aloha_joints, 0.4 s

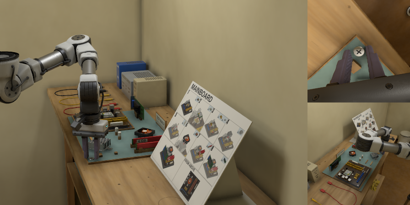R joints -37 102 94 139 85 78 19, 509 -169 26, 0 0 -100, -87 50 0, 26. Torso joints 563. Camera 227 -1751 728, 29 91 -31, 95 -30 0
[-0.646, 1.787, 1.632, 2.430, 1.477, 1.369, 0.324, 0.23, 0.563]

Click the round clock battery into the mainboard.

[-0.644, 1.782, 1.644, 2.431, 1.490, 1.364, 0.322, 0.21, 0.563]
